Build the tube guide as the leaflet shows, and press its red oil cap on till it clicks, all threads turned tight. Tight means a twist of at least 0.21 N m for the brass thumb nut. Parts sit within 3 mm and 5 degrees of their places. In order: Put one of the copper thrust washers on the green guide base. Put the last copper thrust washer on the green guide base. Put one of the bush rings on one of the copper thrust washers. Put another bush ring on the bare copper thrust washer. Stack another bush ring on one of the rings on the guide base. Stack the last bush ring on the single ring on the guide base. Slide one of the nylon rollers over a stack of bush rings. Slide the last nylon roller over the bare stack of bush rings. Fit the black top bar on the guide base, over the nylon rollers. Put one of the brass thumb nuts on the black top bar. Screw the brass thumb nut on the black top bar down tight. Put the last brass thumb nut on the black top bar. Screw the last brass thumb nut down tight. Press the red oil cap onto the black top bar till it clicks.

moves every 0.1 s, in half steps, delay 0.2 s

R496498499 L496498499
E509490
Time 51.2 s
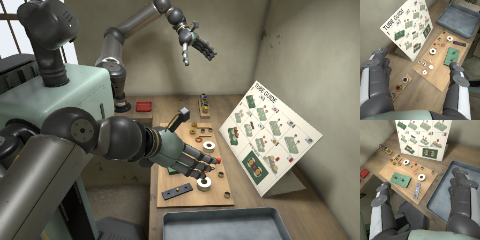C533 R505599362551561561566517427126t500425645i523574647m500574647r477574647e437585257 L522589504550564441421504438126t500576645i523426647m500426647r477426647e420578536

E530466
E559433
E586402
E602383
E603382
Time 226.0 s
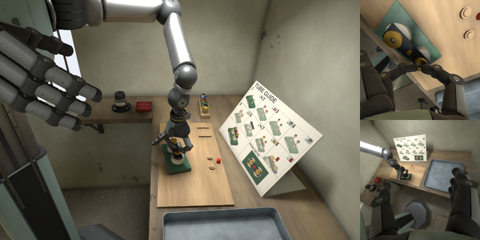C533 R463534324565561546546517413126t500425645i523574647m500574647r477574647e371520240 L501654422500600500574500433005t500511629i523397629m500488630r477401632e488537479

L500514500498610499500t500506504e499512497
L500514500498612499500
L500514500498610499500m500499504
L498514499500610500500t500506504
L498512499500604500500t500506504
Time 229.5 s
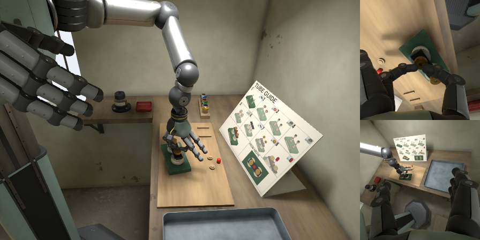C533 R463534324565561546546517413126t500425645i523574647m500574647r477574647e371520240 L501652422500600500402500521007t500513629i523397629m500489631r477397629e485543483

L498498499500496500500
L498498499
hold
L498500499
L496512500
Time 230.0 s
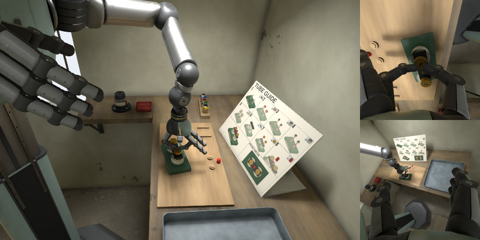C533 R463534324565561546546517413126t500425645i523574647m500574647r477574647e371520240 L501652422500600500400500502007t500513629i523397629m500489631r477397629e485543483

L496524500500508500500
L496518500500546500500
L497512501501588498500e509496491
L499512502500606500500m500500502
L499512502500612500500
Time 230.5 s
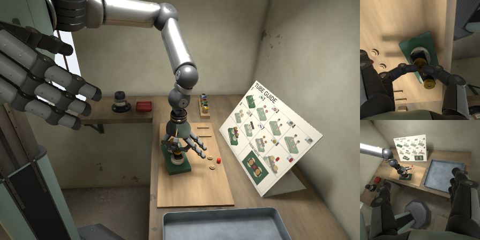C533 R463534324565561546546517413126t500425645i523574647m500574647r477574647e371520240 L501654422500600500406500534006t500513627i523397629m500489629r477397629e485543482

L499512502500614500500
L499512502500612500500t500500503m500499503
L499512502500612500500e508494493
L499512502499612497500
L499512502501610498500t500500504m500499504
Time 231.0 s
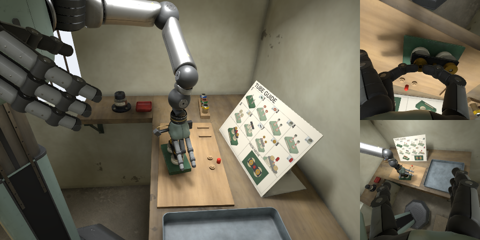C533 R463534324565561546546517413126t500425645i523574647m500574647r477574647e371520240 L501654422500600500482500598006t500513628i523397629m500489629r477397629e486542481

L499512502500612500500
L502512501500612500500
L502514501500612500500e509496491
L500514500500612500500m500498503e509496489
L500514500500612500500e508500488
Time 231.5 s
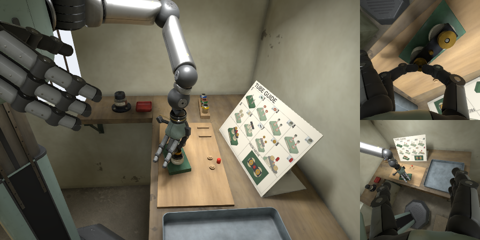C533 R463534324565561546546517413126t500425645i523574647m500574647r477574647e371520240 L501654422500600500575500566006t500512629i523397629m500489630r477397629e487540481

L500514500500614500500e508500488
L500514500500612500500e508500488
L498514499500612500500t500502504e509496491
L498514499500610500500
L498514499500612500500m500499504
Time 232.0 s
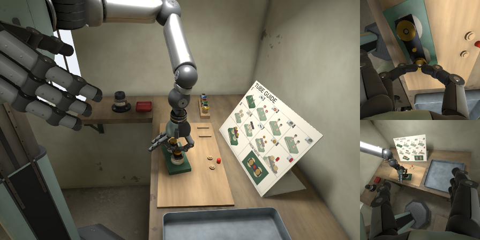C533 R463534324565561546546517413126t500425645i523574647m500574647r477574647e371520240 L501654422500600500595500469005t500511629i523397629m500488630r477397629e488538480

L497514501500612500500t500503504
L497514501500612500500t500504504m500500504
L497514501500612500500e509494489
L497514501500612500500t500505503e508500488
L497514501500610500500e502510496
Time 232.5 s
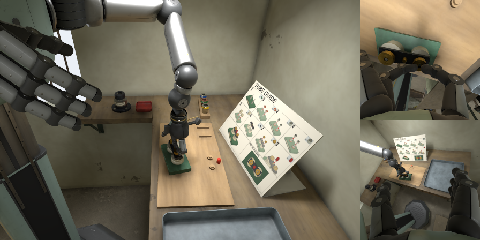C533 R463534324565561546546517413126t500425645i523574647m500574647r477574647e371520240 L501654422500600500521500402005t500511629i523397629m500488631r477397629e489537479

L497514501500612500500m500500503e502510495
L497512501498606499500t500505503e505498494
L497500501498566499500e502494495
L499488502500516500500
L499488502500458500500
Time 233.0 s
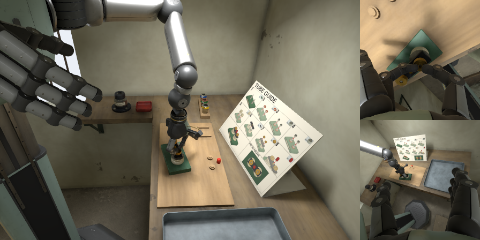C533 R463534324565561546546517413126t500425645i523574647m500574647r477574647e371520240 L501654422500600500437500422006t500514630i523397629m500489632r477397629e489536479

L497492501500414500500t500499499m500500499
L495496502500394500500t500497498m500500498
L496498500500390500500m500500497
L496500500500390500500t500498498m500500498
L498500499500388500500e502506496
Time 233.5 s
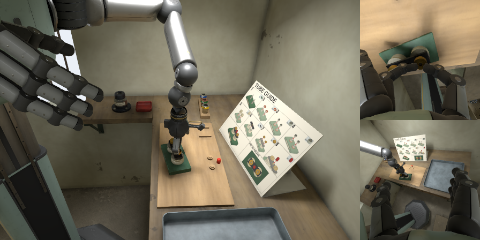C533 R463534324565561546546517413126t500425645i523574647m500574647r477574647e371520240 L501652422500600500504500400008t500514630i523397629m500489632r477397629e487537481

L498498499500390500500
L498498499499392502500
L496500500499390502500
L496500498502388501500e503504497
L498498499502388501500
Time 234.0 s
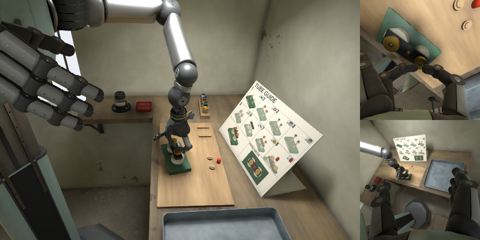C533 R463534324565561546546517413126t500425645i523574647m500574647r477574647e371520240 L501653422500600500588500453007t500513629i523397629m500489630r477397629e486539482

L500498500500390500500
L498500499500390500500e501504498
L496500498500390500500
L498498499500390500500
L497498501499390502500
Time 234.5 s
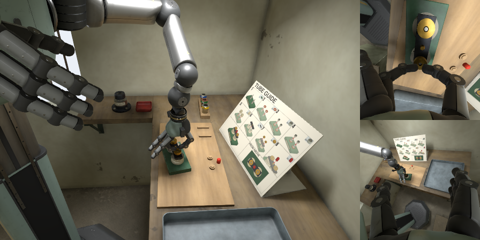C533 R463534324565561546546517413126t500425645i523574647m500574647r477574647e371520240 L501653422500600500585500553007t500513629i523397629m500489630r477397629e486540482

L498498499499388502500e502502496
L500498500500388500500
L500498500500390500500
L497500501500390500500
L498498499500390500500
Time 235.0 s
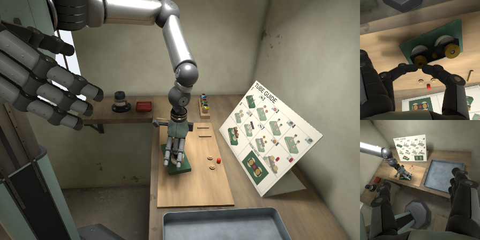C533 R463534324565561546546517413126t500425645i523574647m500574647r477574647e371520240 L501653422500600500498500600007t500513629i523397629m500489630r477397629e486541483

L497498501499390502500e502502496
L499498502499390502500
L500498500500390500500
L497500501502390501500
L497500501500396500500
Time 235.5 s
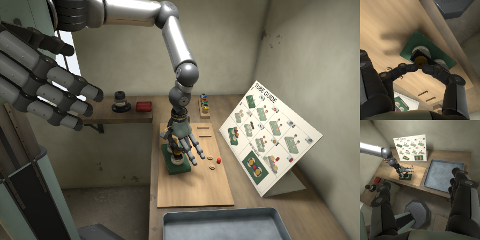C533 R463534324565561546546517413126t500425645i523574647m500574647r477574647e371520240 L501653422500600500413500549007t500513629i523397629m500489630r477397629e485543483

L497498501500434500500
L497498501500476500500
hold
hold
L496512498e507502490
